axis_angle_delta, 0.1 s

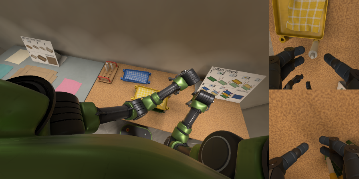R 436 -375 163, 0 0 -100, -82 57 0, 21, tips 0 -20 145, 12 18 146, -12 18 147. L 485 -220 237, -11 1 -99, 99 -9 -11, 37, tips 0 28 145, 12 -26 147, -12 -26 147. Base. Camera 96 12 870, 45 10 -89, 22 -97 0

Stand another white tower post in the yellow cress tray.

right position: 0.0 0.0 0.0; gripper: 2.1; thumb: 0.0 0.0 0.0; index: 0.0 0.0 0.0; middle: 0.0 0.1 0.0
left position: 0.0 0.3 1.4; rotation: 0.11 0.11 0.99 0.5; thumb: 0.0 0.0 0.0; index: 0.0 0.0 0.0; middle: 0.0 0.0 0.0
base: 0.0 0.0 0.0
